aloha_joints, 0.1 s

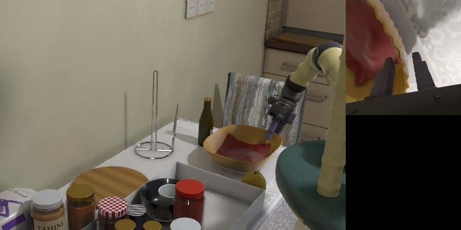R joints 17 78 10 52 13 70 -47, 643 -57 59, -22 43 -88, 39 -78 -48, 28. Torso joints 721. Camera -832 688 798, 90 -22 -38, -22 -97 4
[0.303, 1.368, 0.167, 0.908, 0.223, 1.218, -0.823, 0.26, 0.721]

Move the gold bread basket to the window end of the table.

[0.303, 1.370, 0.168, 0.907, 0.224, 1.220, -0.823, 0.37, 0.721]
